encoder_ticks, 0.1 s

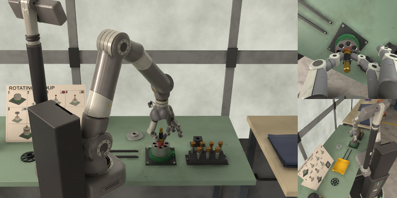R joints -5 13 2 124 -14 50 4, 478 50 117, 0 0 -100, 99 -17 0, 18, tips 0 -22 175, 30 95 176, 0 19 177, -30 95 176. Torso joints 760. Camera -634 -1078 1088, 61 66 -44, 74 -67 1
1994,2194,2074,3461,1888,2618,2097,18,0,-22,175,30,95,176,0,19,177,-30,95,176,760

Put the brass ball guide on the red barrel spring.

1994,2193,2074,3462,1889,2617,2097,3,0,-20,174,30,95,176,0,16,176,-30,96,176,760
